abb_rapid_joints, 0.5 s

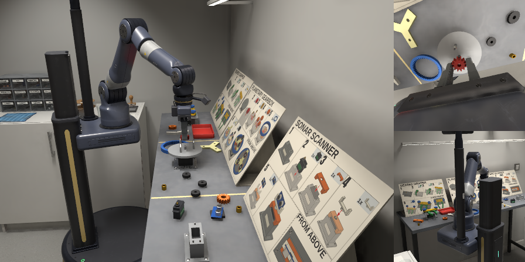R joints 68 44 66 0 70 -52, 262 -496 121, 0 1 -100, -28 -96 -1, 33. Torso joints 513. Base. Camera -73 -1557 529, 32 89 -33, 94 -35 -1
MoveAbsJ [67.9,44.2,66.1,0.1,70.1,-51.9], vmax, fine, tool0;
g_MoveTo 33.0;
Set_torso [513.0];
Set_base [0.0,0.0,0.0];

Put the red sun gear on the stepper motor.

MoveAbsJ [67.8,44.9,66.5,0.2,69.1,-51.4], vmax, fine, tool0;
g_MoveTo 24.7;
